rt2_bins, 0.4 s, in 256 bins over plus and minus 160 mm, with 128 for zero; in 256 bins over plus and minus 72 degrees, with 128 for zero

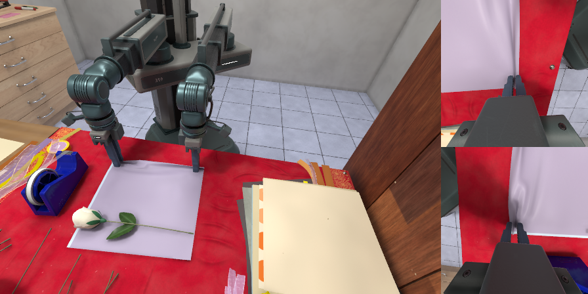R 423 -473 663, 1 0 -100, 79 -62 0, 12. L 573 -286 663, 0 0 -100, -79 62 0, 5. Camera 960 -498 1158, -58 45 -68, 58 82 5

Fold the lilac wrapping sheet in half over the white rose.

0 129 127 128 128 128 128 237 129 127 128 128 128 128 236
